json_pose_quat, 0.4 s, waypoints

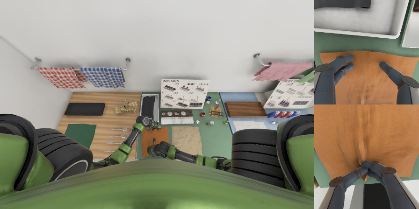R 147 27 16, 0 -1 -100, 0 -100 1, 0, tips 0 -6 141, 12 0 145, -12 7 142. L 333 31 21, 0 0 -100, 0 -100 0, 59, tips 0 39 145, 12 -38 147, -12 -37 146. Base. Head 0 63. Camera 95 0 959, 46 0 -89, 0 -100 0
{"right": {"position": [0.147, 0.027, 0.016], "rotation": [0.007, 1.000, -0.002, 0.000], "gripper": 0.000, "thumb": [0.000, -0.006, 0.141], "index": [0.012, 0.000, 0.145], "middle": [-0.012, 0.007, 0.142]}, "left": {"position": [0.333, 0.031, 0.021], "rotation": [0.002, -1.000, 0.002, -0.001], "gripper": 0.059, "thumb": [0.000, 0.039, 0.145], "index": [0.012, -0.038, 0.147], "middle": [-0.012, -0.037, 0.146]}, "base": [0.000, 0.000, 0.000], "head": [0.002, 1.093]}

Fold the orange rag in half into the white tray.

{"right": {"position": [0.146, 0.027, 0.015], "rotation": [0.002, 1.000, -0.002, 0.000], "thumb": [0.000, 0.012, 0.131], "index": [0.012, -0.020, 0.134], "middle": [-0.012, 0.000, 0.138]}, "left": {"position": [0.333, 0.040, 0.017], "index": [0.012, -0.037, 0.147], "middle": [-0.012, -0.038, 0.146]}, "base": [0.001, -0.001, 0.000]}
